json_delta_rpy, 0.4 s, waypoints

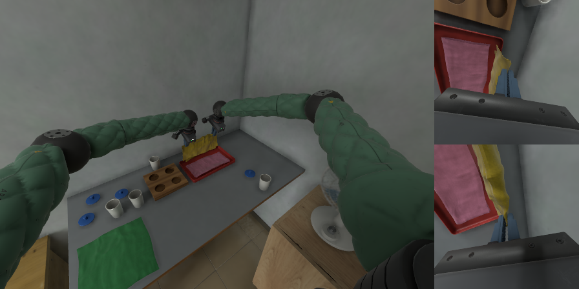R 1024 -379 155, 33 8 -94, 91 22 34, 7. L 976 -187 155, 33 8 -94, 91 21 34, 2. Base. Camera 151 -40 744, 75 -31 -59, -38 -92 0

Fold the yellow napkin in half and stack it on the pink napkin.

{"right": {"position": {"x": 1.1, "y": -0.8, "z": -16.2}, "grip": 0.04}, "left": {"position": {"x": 1.3, "y": 1.0, "z": -15.5}, "rotation": {"roll": 0.0, "pitch": -0.1, "yaw": 0.0}, "grip": 0.03}, "base": {"forward": 0.2, "left": 0.0, "turn_left": 0.0}}
